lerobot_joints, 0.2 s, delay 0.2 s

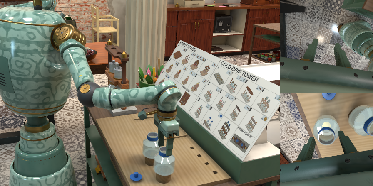R joints 147 131 -104 70 97 -128 13, 74 -759 914, 0 -1 -100, 47 88 -1, 58. L joints 91 82 -69 119 143 -129 -120, 372 397 1085, 0 0 -100, -41 -91 0, 41. Torso joints 343. Base. Camera -728 -1352 1520, 69 62 -37, 68 -74 2
{"right_j1.pos": 147.3, "right_j2.pos": 130.6, "right_j3.pos": -104.3, "right_j4.pos": 70.3, "right_j5.pos": 96.5, "right_j6.pos": -127.6, "right_j7.pos": 12.7, "right_grip.pos": 53, "left_j1.pos": 90.6, "left_j2.pos": 82.0, "left_j3.pos": -69.4, "left_j4.pos": 119.3, "left_j5.pos": 143.2, "left_j6.pos": -129.5, "left_j7.pos": -119.5, "left_grip.pos": 37, "t1.pos": 342.6, "forward.pos": 0.0, "left.pos": 0.0, "turn_left.pos": 0.0}

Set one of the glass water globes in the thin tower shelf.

{"right_j1.pos": 148.7, "right_j2.pos": 131.1, "right_j3.pos": -105.7, "right_j4.pos": 69.3, "right_j5.pos": 94.3, "right_j6.pos": -125.4, "right_j7.pos": 10.8, "right_grip.pos": 53, "left_j1.pos": 90.8, "left_j2.pos": 82.0, "left_j3.pos": -69.4, "left_j4.pos": 119.3, "left_j5.pos": 143.5, "left_j6.pos": -129.7, "left_j7.pos": -119.4, "left_grip.pos": 37, "t1.pos": 341.6, "forward.pos": -0.1, "left.pos": -0.2, "turn_left.pos": 0.0}
